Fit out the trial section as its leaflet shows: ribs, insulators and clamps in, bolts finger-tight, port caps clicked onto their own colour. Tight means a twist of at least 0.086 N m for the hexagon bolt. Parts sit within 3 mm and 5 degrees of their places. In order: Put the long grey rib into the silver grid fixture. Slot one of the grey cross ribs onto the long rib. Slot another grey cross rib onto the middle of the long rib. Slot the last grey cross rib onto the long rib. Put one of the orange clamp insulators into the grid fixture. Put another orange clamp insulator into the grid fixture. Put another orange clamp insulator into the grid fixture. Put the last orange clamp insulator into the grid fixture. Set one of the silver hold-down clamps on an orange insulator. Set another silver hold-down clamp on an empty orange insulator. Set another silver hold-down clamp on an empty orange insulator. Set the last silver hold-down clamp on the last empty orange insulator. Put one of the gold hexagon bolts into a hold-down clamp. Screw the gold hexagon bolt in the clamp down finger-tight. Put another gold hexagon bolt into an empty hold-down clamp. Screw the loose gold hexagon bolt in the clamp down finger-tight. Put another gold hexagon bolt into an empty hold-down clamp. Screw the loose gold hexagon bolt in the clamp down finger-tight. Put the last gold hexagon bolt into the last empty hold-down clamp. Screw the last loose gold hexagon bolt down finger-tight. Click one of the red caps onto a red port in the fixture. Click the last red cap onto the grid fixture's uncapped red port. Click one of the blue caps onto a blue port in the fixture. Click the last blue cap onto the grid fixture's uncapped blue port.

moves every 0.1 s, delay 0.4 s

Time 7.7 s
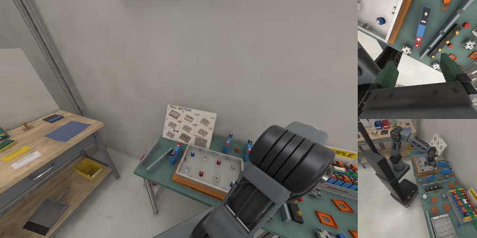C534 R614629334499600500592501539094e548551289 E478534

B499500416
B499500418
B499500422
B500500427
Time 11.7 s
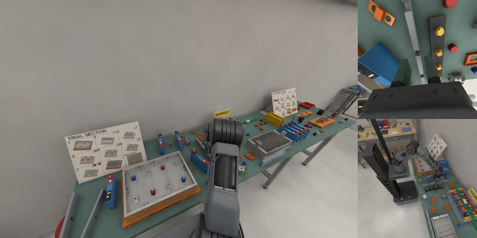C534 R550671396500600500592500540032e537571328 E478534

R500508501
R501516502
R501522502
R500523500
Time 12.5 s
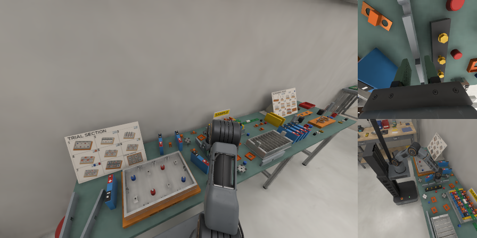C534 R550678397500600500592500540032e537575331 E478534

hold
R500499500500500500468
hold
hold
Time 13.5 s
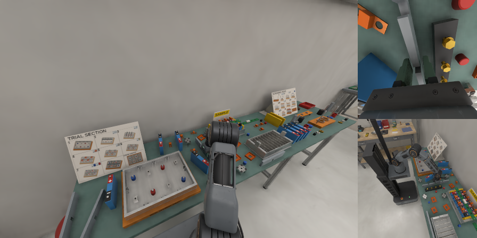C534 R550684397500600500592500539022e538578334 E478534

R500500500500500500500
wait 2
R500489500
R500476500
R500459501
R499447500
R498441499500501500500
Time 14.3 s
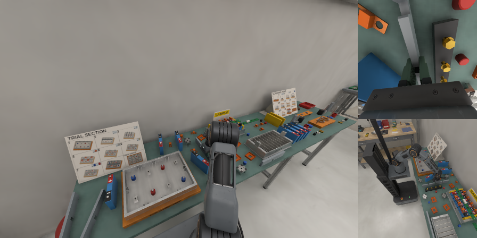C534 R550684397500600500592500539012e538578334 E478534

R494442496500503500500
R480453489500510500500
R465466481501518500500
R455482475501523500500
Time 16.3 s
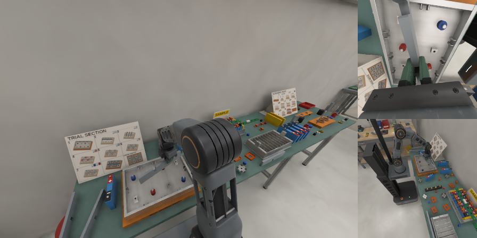C534 R480649356501600500562499421012e513550295 E478534

R499518499
R500509500
hold
hold
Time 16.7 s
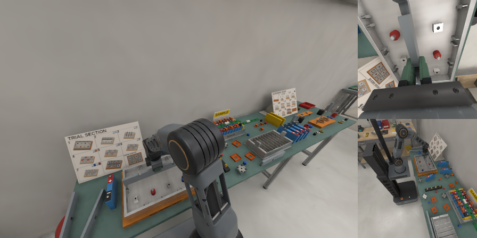C534 R466658348501600500541500409012e506553297 E478534

hold
R500499500
R501501500499500499500
R501503500
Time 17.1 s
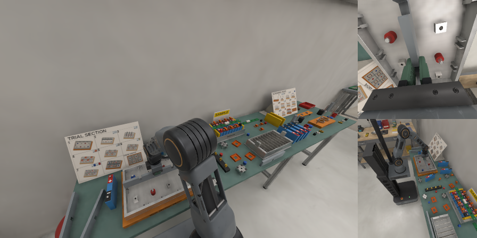C534 R466663348500600500540500408012e504554300 E478534

R501504500
R500504500
R500504499
R500504500
R501504500
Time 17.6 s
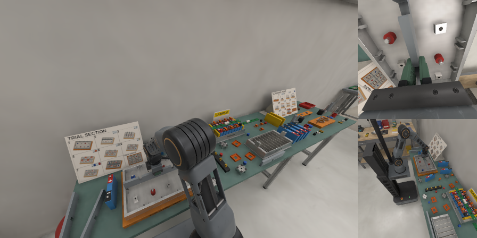C534 R466664348501600499540499408012e503555300 E478534

R500504500
R500504500
R500504499
R501504500
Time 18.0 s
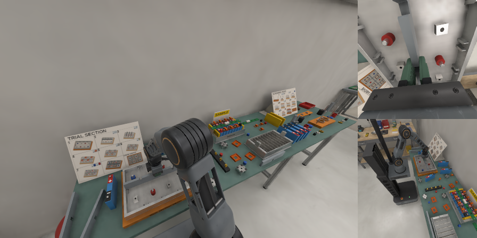C534 R466667348501600499540499408012e502556302 E478534

R500504500
R500504500
R500504500
R500504499
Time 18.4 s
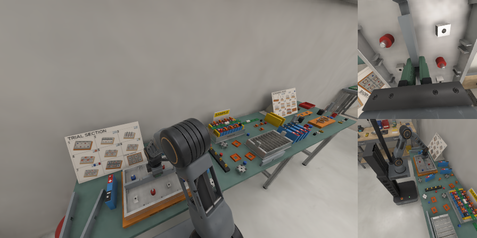C534 R466669348501600499540499408012e501556303 E478534

R500504500
R500504500
R501504500
R501504500
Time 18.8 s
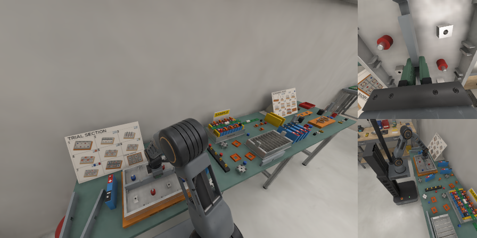C534 R466672348501600499540499408012e500557304 E478534

R500503500
hold
R500498500
hold
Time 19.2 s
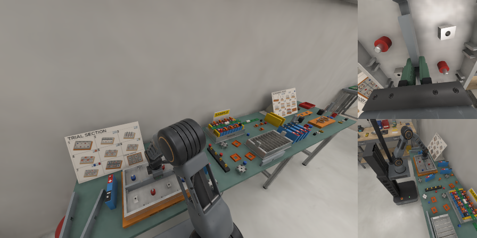C534 R466674348501600499540499408012e499559306 E478534

hold
hold
hold
hold
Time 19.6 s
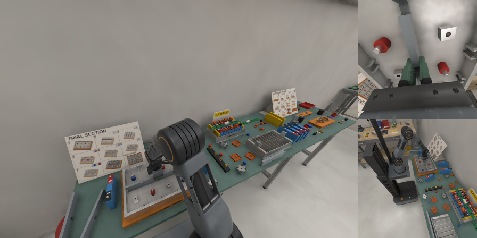C534 R466674348501600499540499408012e499559306 E478534

E504506
E521526
E543554
E561577
E563579
E547559
hold
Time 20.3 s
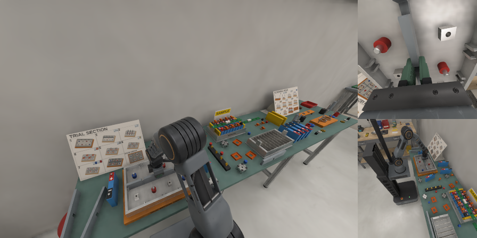C536 R468674348501600499538499408012e501558306 E479536

hold
hold
hold
hold
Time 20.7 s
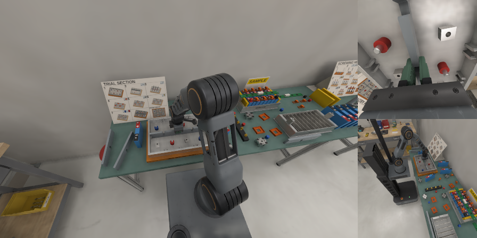C553 R498668354501600499515499401012e519552305 E493553

hold
R500500500500500500514
hold
hold
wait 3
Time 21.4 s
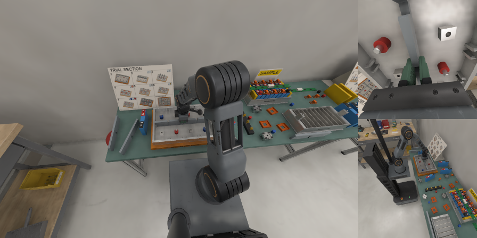C556 R503667355501600499511499401012e522551305 E495556

R500500500500500500514
R499491499
R497481498500499500500
R485473493500494500500
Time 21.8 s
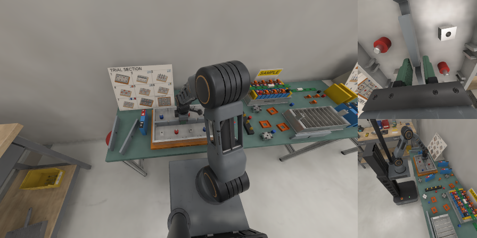C556 R503667355501600499511499401026e522551305 E495556

R470471487500487500500
R456477482500482500500
R450485479500480500500
R448493478499479500500
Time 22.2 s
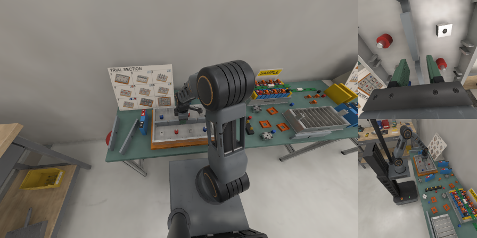C556 R502661354501600499512499401040e523549302 E495556

R447497477499478501500
R446500477500478501500
R446501477500478501500
R446501477500478500500
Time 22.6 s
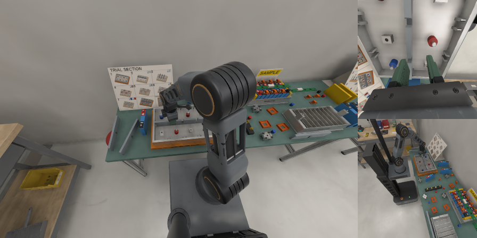C556 R484653346501600500538499407040e519546294 E495556

R447500477499478500500
R446501477499478501500
R446501477500478501500
R446503477500478501500
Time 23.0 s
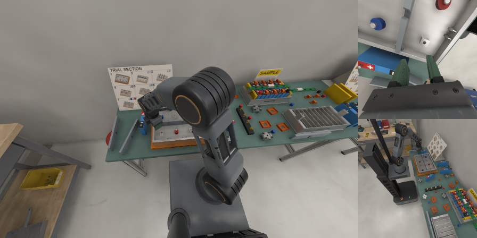C556 R461652336501600500565499424040e510548292 E495556

R447506477500478501500
R450513479500480501500
R454520481500482500500
R467524486499486500500
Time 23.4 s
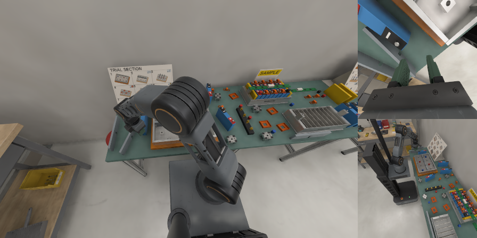C556 R439652326501600500586499448040e499553290 E495556

R482524492499492501500
R494517498
hold
hold
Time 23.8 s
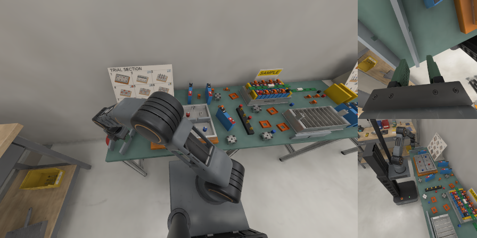C556 R419658318501600500597499474040e486562289 E495556

hold
R499506493500500500492
R498512487
R499520487
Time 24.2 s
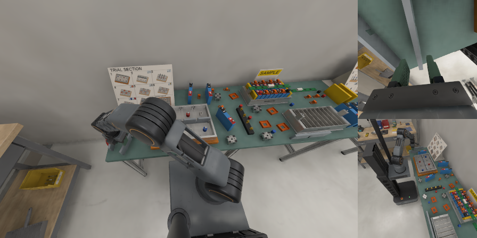C556 R416664316500600500598500478040e482567289 E495556

R500524493501500500500
R500522497
R500516499
R500508500
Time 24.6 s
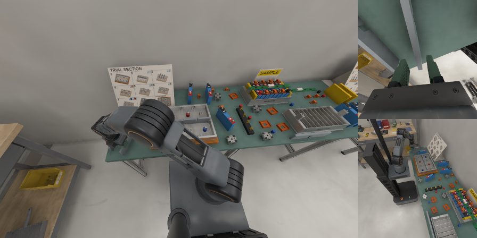C556 R416667313500600500598500478040e481567288 E495556

hold
hold
R500500500500500500468
hold
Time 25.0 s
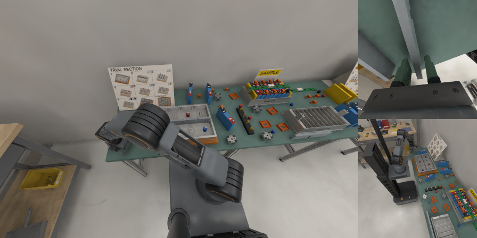C556 R416675312500600500598500478032e478571288 E495556

hold
hold
hold
hold
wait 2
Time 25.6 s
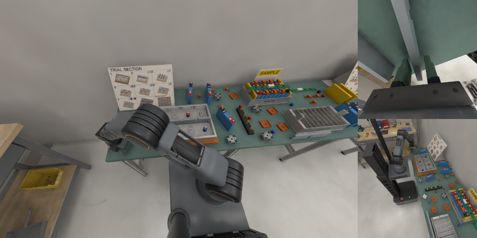C556 R416676312500600500598500478027e477572288 E495556

hold
hold
R500499500500500500520
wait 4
R501500500
hold
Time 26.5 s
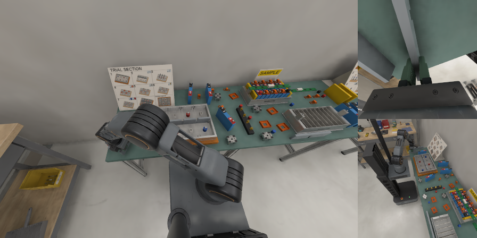C556 R416676312500600500598500479012e477572288 E495556

hold
R500495501500500500508
R500485501
R500474502
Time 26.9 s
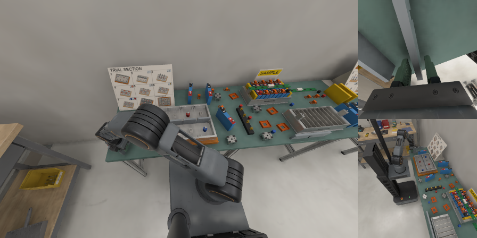C556 R416676312500600500598500479032e477572288 E495556

R501465504
R502470507
R503488511
R503503510
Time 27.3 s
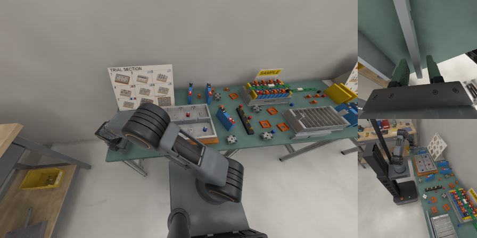C556 R416673312500600500598500479040e478570288 E495556

R502505506
hold
hold
hold
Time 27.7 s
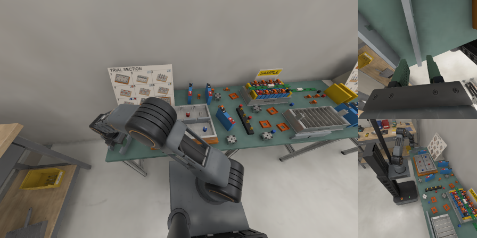C556 R416662315500600501598500479040e482566288 E495556

R498507494500500500492
R497514489
R497522490
R499525495
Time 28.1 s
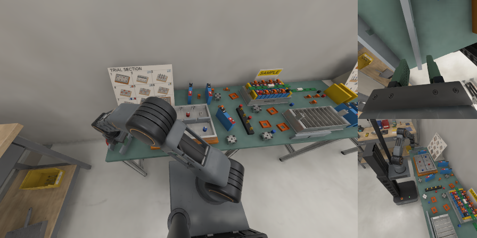C556 R417664316500600500598500479040e482566289 E495556

R500522498
R500515499499500500500
R500508500
hold
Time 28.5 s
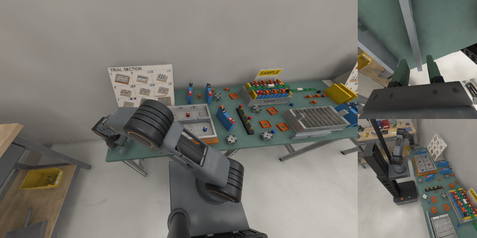C556 R416669313500600500598500479038e480568288 E495556

hold
R500499500500500501468
hold
hold
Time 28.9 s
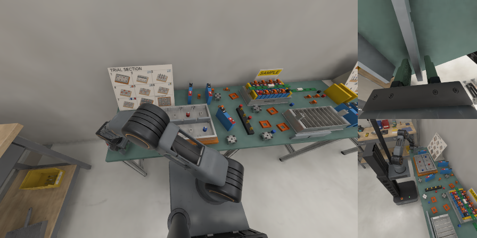C556 R416676313501600500598499479032e477572289 E495556

hold
hold
hold
hold
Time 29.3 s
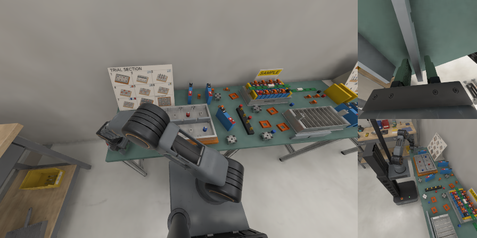C556 R416676313500600500598500479028e477572289 E495556

hold
R500490500
R500478500
R500463501
R501453500
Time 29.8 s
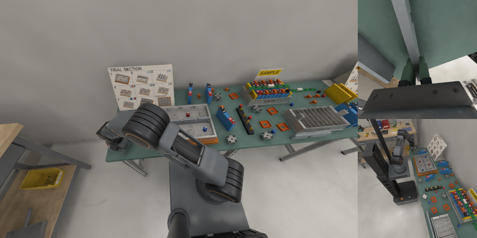C556 R416676313500600500598500479012e477572289 E495556

R501446501
R504446501
R517453506501498499500
R532464511501495499500
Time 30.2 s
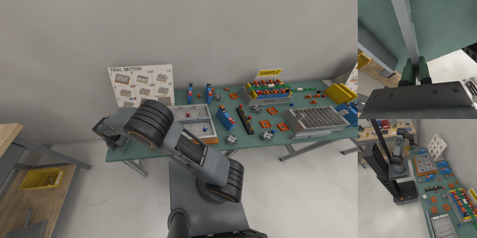C556 R416665313499600499598500478012e480568288 E495556

R543478515501494500500
R549488516501493500500
R551495517501493499500
R552498517501493499500
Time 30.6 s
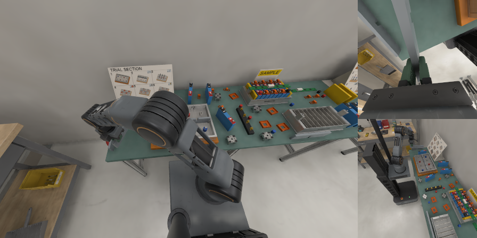C556 R421645314500600499598500480012e489558285 E495556

R552500517501493499500
R553499517501492499500
R552499518501492499500
R551501518501493500500
